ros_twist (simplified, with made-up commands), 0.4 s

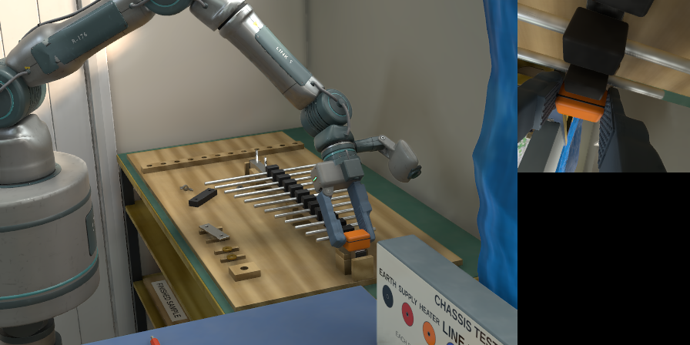R 645 -396 77, 8 -65 -76, 99 13 0, 42. Base. Camera 177 -1747 707, 19 92 -33, 97 -22 -5

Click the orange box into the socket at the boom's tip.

twist: {linear: {x: -0.001, y: 0.002, z: -0.003}, angular: {x: 0.00, y: 0.00, z: 0.00}}
gripper: {position: 0.030}
cmd_vel: {linear: {x: 0.000, y: 0.000}, angular: {z: 0.000}}
